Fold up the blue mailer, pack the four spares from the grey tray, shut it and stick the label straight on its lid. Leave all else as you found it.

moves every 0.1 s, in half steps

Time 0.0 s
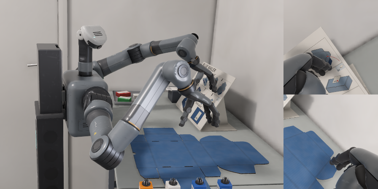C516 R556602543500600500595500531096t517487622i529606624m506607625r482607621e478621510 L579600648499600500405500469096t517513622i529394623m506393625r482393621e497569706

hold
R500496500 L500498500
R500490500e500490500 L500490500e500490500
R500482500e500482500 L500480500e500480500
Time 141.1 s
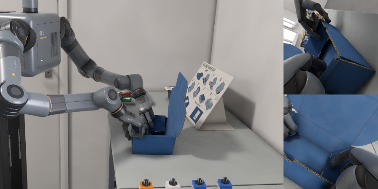C516 R501633572503599517600496506025t523529623i528597624m506544574r487541566e403580509 L515639625542591499488506599028t516474623i526429624m506431623r486457558e433593712

Lt502480495m500506499
Lt502479494i500506499r500502502
Lt503478494m500506498
Lt503477493i500506499r500502501
hold
Lt503475493i499507499m500507498
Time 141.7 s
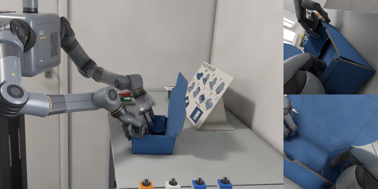C516 R501633572503599517600496506025t523529623i528597624m506544574r487541566e403580509 L515639625542591500488506599027t516474623i526430624m506432623r486456558e433593712

Lt503474492
Lt503473491i499508498m500508497
Lt504472491
Lt504471490i499508498m500508497r500501500
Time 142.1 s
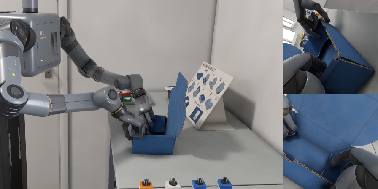C516 R501633572503599517600496506025t523529623i528597624m506544574r487541566e403580509 L515639625542591500488505599026t516474623i526431624m506432623r486456558e433593712

L501538512t503473491m500507497
L501526512t503479494i500504499m500504498r500501499
L501516512488498504500t503483496i500502500m500503499
L501508514478498501500t502487497i500501500m500502500
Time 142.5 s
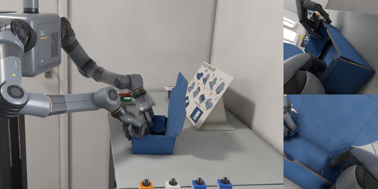C516 R501634572504599517600495506025t523529623i528597624m506544574r487540566e403580508 L515639625541591498488507599027t516473623i526429624m506431623r486456557e432593713

L502506513480498500500t502489498m500502500
L503508510484500499500t502492498m500502499
Rt500501499 L503508508488500501500t501493499i500502500
Rt500502499 Lt501494499m500502499
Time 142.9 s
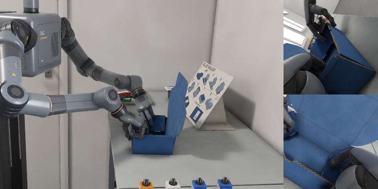C516 R501634572503599517600495506025t523529622i528597624m506544573r487540566e403580508 L515638626542590489489518598028t516473623i526428624m506430624r486456557e429592715

Lt501492498i500504499m500504499
Lt501492498
L505510506
L505514506i500503500
L505520506t500493499
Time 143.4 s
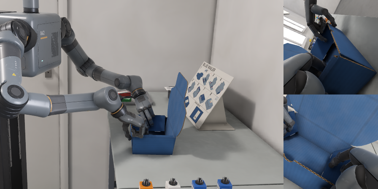C516 R501634572504599516600495506024t523530622i528597624m506544573r487540566e403580508 L515638626543590488488519598027t516473623i526428624m506430624r486456557e429592716

L503526508
L503532508m500503500
L503536508i500502500
Rt500500501 L503542508t501492498i500501500m500501500
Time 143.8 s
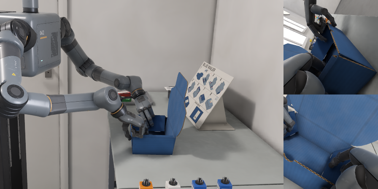C516 R501634572503599517600496506024t523530622i528597624m506544574r487541566e403580509 L515638626544589488489519597027t516473624i526429624m506431624r486456556e429592715

R498530504 L504546509
L503548510
hold
Rt500500499 L508506501501500502500
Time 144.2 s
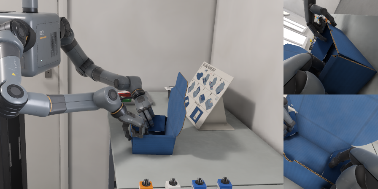C516 R501634572503599517600496506025t523530623i528597624m506544574r487541566e403580509 L515638626544589488489519598027t517474623i526429625m506431624r486456556e429592715

hold
R498532504 L510508500496500501500m500502499
hold
Rt500501500
